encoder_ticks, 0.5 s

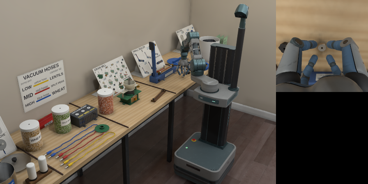R joints 112 22 33 104 0 44 -89, -277 -437 47, 0 1 -100, 70 -71 0, 44, tips 0 -32 158, 31 0 157, 0 31 157, -32 0 157. Torso joints 580. Base. Camera 2290 911 1280, -72 -54 -45, -59 80 -1
3324,2295,2424,3227,2052,2545,1036,44,0,-32,158,31,0,157,0,31,157,-32,0,157,580,0,0,2048

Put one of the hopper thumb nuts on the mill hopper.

3322,2298,2468,3231,2052,2493,1036,45,0,-32,157,32,0,157,0,32,157,-32,0,157,581,0,0,2048
